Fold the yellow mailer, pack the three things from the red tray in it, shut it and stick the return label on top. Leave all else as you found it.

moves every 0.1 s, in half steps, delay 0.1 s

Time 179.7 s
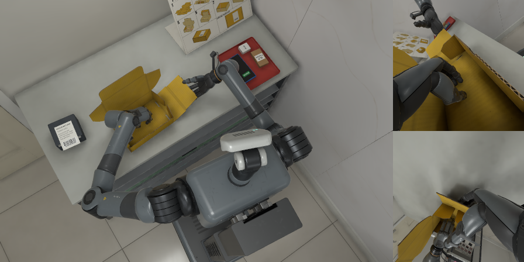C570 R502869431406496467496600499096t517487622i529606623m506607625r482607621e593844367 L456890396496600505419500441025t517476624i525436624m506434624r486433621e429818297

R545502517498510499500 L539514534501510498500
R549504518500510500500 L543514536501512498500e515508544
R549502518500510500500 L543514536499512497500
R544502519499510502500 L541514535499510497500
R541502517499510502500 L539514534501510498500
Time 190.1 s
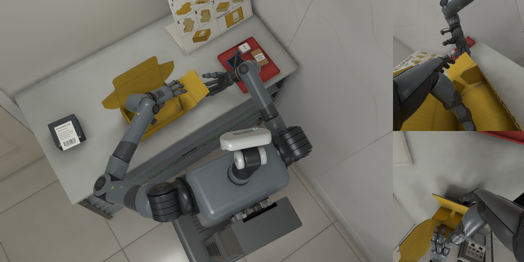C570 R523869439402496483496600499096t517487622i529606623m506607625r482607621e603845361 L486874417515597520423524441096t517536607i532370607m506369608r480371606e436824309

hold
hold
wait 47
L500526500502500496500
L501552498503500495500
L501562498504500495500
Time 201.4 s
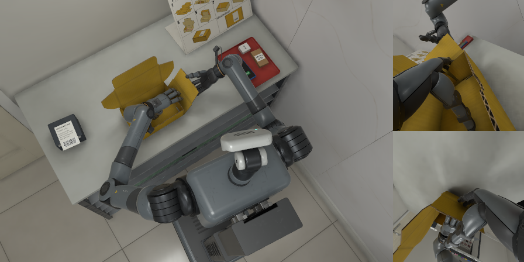C570 R504863434407491465492600495096t517487622i529606623m506607625r482607621e593843370 L484888415521594526425532442096t516531612i531380614m506378614r481380612e440829306

hold
Lt501496502i500499500r500501500
hold
hold
Lt500497502r500499500
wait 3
Rr500498500 Lr500501500
hold
hold
Rr500498501 Lr500499500
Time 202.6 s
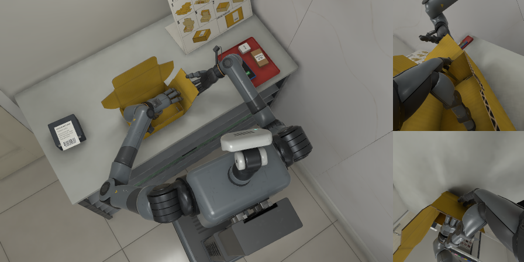C570 R504863434407491465492600495096t517487622i529606623m506607625r482607621e593843370 L484888415521594526425533442096t516532612i531380614m506378614r481380612e440829306

Li500498499
hold
Lt501497502r500501500
hold
hold
hold
hold
Rr500497501
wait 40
Rr500498500 L495508496508502484500
L492500494515502472500t500496503i500499500r500499500
L490498493516502470500t500493505i500502501m500501501
L490502493515502474500t500492505i500503501
L492506494512504475500t500496503i500501500m500500501r500499499
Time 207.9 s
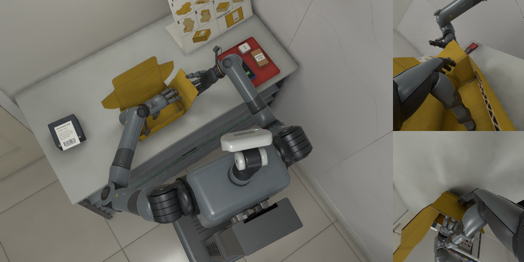C570 R504863434407491465492600495096t517487622i529606623m506607625r482607621e593843370 L482884414534589532430546446096t516531613i531380614m506378615r481379612e441831303

L495508496511504476500t500496503i500501502m500502502r500502501
Rr500499501 L495514496t500496502i500499500m500501500
L496518494506502487500t500491505i500503502m500503501r501505504
L495520496t500483508i500509503m500505501
L494520495505502494500t500480509i500510504m500505502r500504503
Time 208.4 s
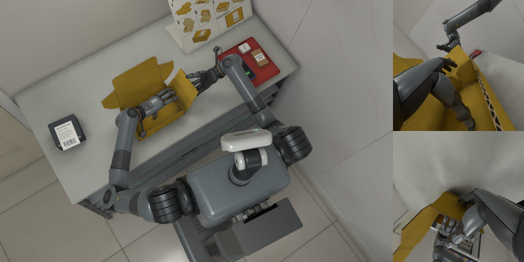C570 R504863434407491465492600495096t517487622i529606623m506607625r482607621e593843370 L481882413542583535434555448096t516529614i530382616m506380616r481382614e443833302

L496522494t500475510i500510504m500506502
L497524496503502493500t500478508i500506502m500503501
L499524497503502493500t500478507i500504501m500503501
L503524499t500482506i500502501r500501500
L504524500503502493500t500483505i500502501m500502501r500501501
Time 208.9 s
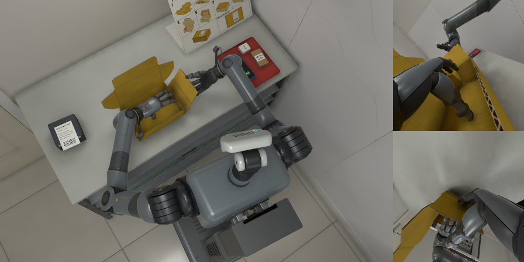C570 R503863433407491465492600495096t517487622i529606623m506607625r482606621e593843370 L479883411541585534433553448096t516514621i529394620m506387618r481385617e442832301

R498504504 L503524499t501487503i500502501r500502501
R492510498495502506500 L501524498503502495500t501488502i500502501m500502501
R486518493489502515500t500502501i500497501m500497500r500497500 L501522498501500498500t501487500i500507503m500507504r501506503
R483522490488500516500 L503522499500500500500t502482502i499514506m500513506r501510504
R483524490491500515500r500497500 L503518499500502500500t502481502i499518505m500518505r501512503
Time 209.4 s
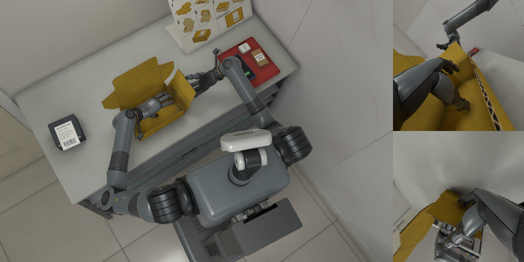C570 R502865432407483466486598490096t517488622i529605624m506606625r482604621e592844369 L478885411539586533432551447083t516495624i529399623m506392621r482389619e442832300

R483522490492502512500e493502497 L501516498498502499500t501517499i500499501m500506502e498498504
R485520491494502508500r500499500 L502512496497500501500t501524497i500495498m500502500r501507500
R490512493496500505500 L498512495496500503500t501530495
R495506497 L494516493496500503500t500521496m500503500
R494502499r500501500 L491520491496500503500t500514498i500501500m500501500r500504500
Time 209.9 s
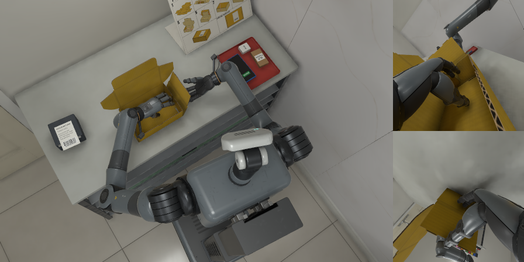C570 R499869430409474467478596485096t517489623i529603624m506604625r482603621e590844368 L478885411537587531431548447073t517492625i528403625m506403625r483402621e440831301

L489522490496500503500t500504499i500505501m500503500r501506500
L489520490t500495500i499511501m500506500
Rr500501500 L491520491497500501500t500492500i499512501m500508500r501506500
L494516495497500501500t501486497i499516499m500511499
R499502502 L499514497497502501500t500511499i500498499m500502500
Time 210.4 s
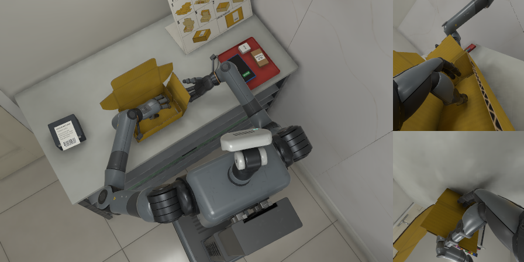C570 R499869430409474467478596485096t517489623i529603624m506604625r482603621e589844368 L476887409535589529430545445051t517480624i527415626m506411625r484410621e439830300

L501512498499502502500t500513500i500497499m500501500r500503500
R501500503 L499508497499500502500i500499500m500503501r501506500
L494512495496500503500t499516501i500502500m500504500r500505500
Rr500499500 L493512492496500503500t499511501i500502500m500502500r500502500
L493514492t499508501r500503500
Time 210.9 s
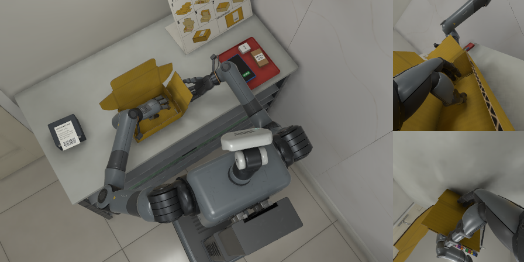C570 R499869430409474467478596485096t517489623i529603624m506605625r482605621e589844368 L476887409533590527428543445046t517479623i527417625m506416625r484416621e439829301

L493516492496500503500t499505501i500503500m500503500
L492516494t500506501i500505500m500505500r500505500
Rm500499500 L494514495t500505501m500505500r500505500
Rr500498500 L494514495499500502500i500505500m500505500r500505500
L494516493498500504500t499504501i500505500m500505500r500505500
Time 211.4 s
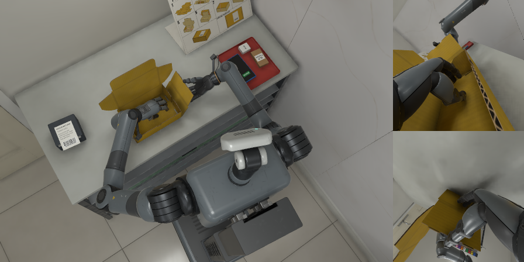C570 R499869430409474467478596485096t517489623i529603624m506605625r482605621e589844368 L474888408532591526428541444036t518474622i526421625m506421625r485422621e438829300

L494514493496500503500i500505500m500505500r500505500
Rm500499500 L494514493t499504502i500505500m500505500r500505500
L494514495497500501500i500505500m500505500r500505500
Rr500499501 L494516495t500505502i500502500m500501500r501506500
Rm500499500 L494516493499500502500t500496499i499507498m500504499
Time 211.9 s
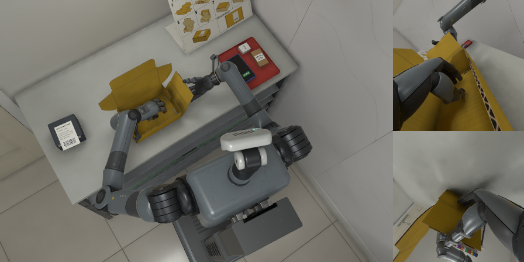C570 R499869430409474467478596485096t517489623i529603624m506604624r482604620e589844368 L473889407530592524427538444022t518467622i526429625m506429625r485429621e438828300

L494516493498500504500t501491498i499510498m500505499r500505500
L495516496t501486496i499513497m500508498
Rm500501500 L499512497497502501500t501489496i499510497m500506498r500503500
L499508497t501490497i499509498m500507499r500504500
L497504496499500502500t501495499r500504500
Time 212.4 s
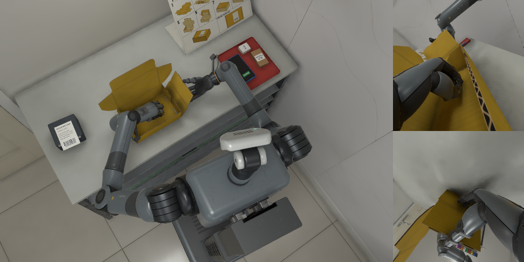C570 R499869430409474467478596485096t517489623i529603624m506604625r482604621e589844368 L472892406528593523426536444000t518452617i525442622m506436622r486435621e438828300

L495504496t500503502i500502500m500502500r500504500
L495506496499500502500t499515506i500495502m500498502r500502500
Rr500498500 Lt499514506i500499502m500501502r500503500
hold
L497510496497500501500i500503500m500503500
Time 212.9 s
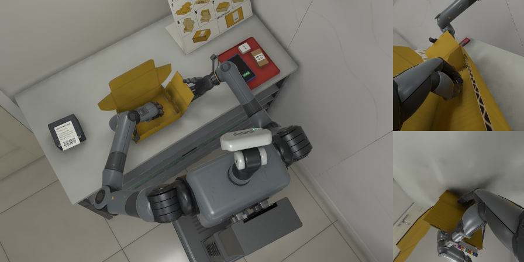C570 R499869430409474467478596485096t517489623i529603624m506604624r482604621e589844368 L471891406528593523426536444000t519453619i525439624m506439624r486440621e437828300

Lt499503502i500504498m500502499
Lt500495499i499509497m500504498
Rr500498501 Lt500494498i499509497m500504498
Lt500498500i499507498m500503499
L500510500496500505500t500501501i500506498m500502500
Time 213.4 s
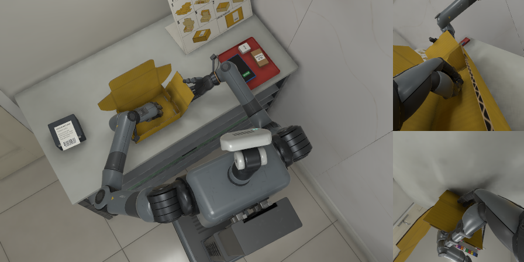C570 R499869430409474467478596485096t517489623i529603624m506604624r482604621e589844368 L471891405527594522426535443000t518450618i525441624m506443623r486442621e437828300

L500510500491502509500t500503501i500505498m500501500
L500512500487504514500t499505502i500504499
L500514500486504516500t499506502i500503499m500500501
L500516500483504518500t499506503m500499501
L498516499480502524500t499509503i500501500m500498501r500499500
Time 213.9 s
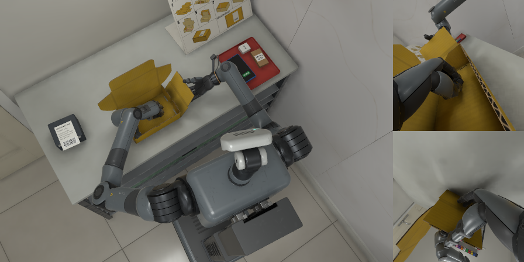C570 R499869430409474467478596485096t517489623i529603624m506604624r482604621e589844368 L472891406519597514421524443000t518452619i525442624m506444623r486442621e436826303

L497514496481500526500t499514504i500497501m500495502r500497500
L495514496481500526500t499515504m500494501
Rr500499500 L495514496482500525500t499517504i501494501m500493501r500495500
L494514495484500521500t499517503i501494501m500494501
L491514491488500516500t499516502i501492501m500495501r500495500
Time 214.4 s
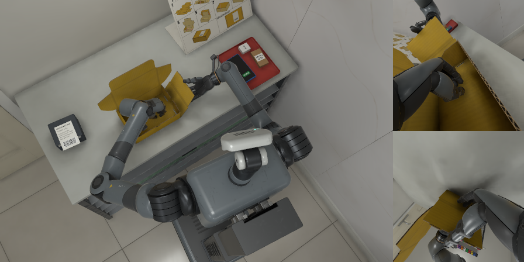C570 R499869430409474467478596485096t517489623i529603624m506604624r482604621e589844368 L472890406499600499419498442012t517467623i525439624m506438624r486437621e434821310

L491512491493500510500t499509500i501491501m500495500r500496500
L489514490495500506500t500502500i501491501m500495500r500496500
L489512490t500499499i501490501m500494500r500496500
L491512491t500501500i501490501m500493500r500495500
L493512492i501490501m500496500r500496500
